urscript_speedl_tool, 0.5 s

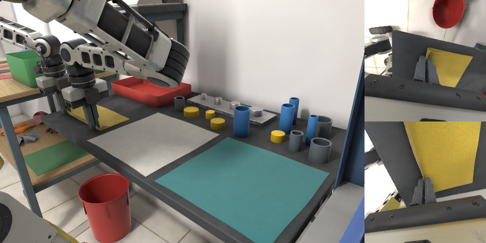R -271 321 724, 4 100 4, 70 -5 71, 2. L -405 321 857, 4 100 3, 70 -5 72, 3. Base. Camera 335, -2 41 91, 100 4 0

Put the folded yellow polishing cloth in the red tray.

speedl(in_tool([0.000, 0.012, -0.025, -0.06, 0.00, 0.00]), a=5) # right
rq_move(255) # right
speedl(in_tool([-0.002, 0.012, -0.024, -0.06, 0.00, 0.00]), a=5) # left
rq_move(243) # left
set_base([0.001, 0.000, 0.000])
